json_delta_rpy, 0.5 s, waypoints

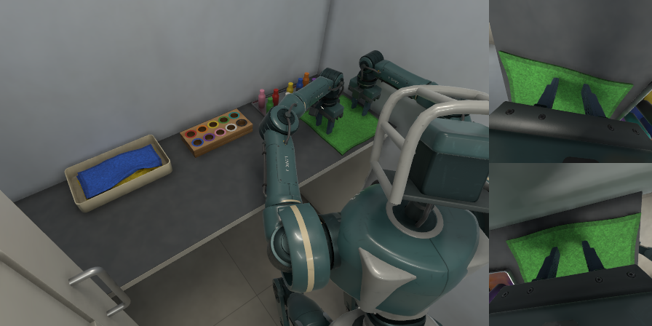R 634 -227 28, 4 -9 -99, -92 -40 0, 44. L 561 -57 29, 5 -9 -99, 91 40 1, 44. Base. Camera -227 365 781, 66 -10 -75, -17 -99 -2

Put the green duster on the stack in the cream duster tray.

{"right": {"position": {"x": -0.3, "y": -0.7, "z": -10.2}}, "left": {"position": {"x": -0.9, "y": -0.1, "z": -9.8}}, "base": {"forward": 0.2, "left": 0.0, "turn_left": 0.0}}
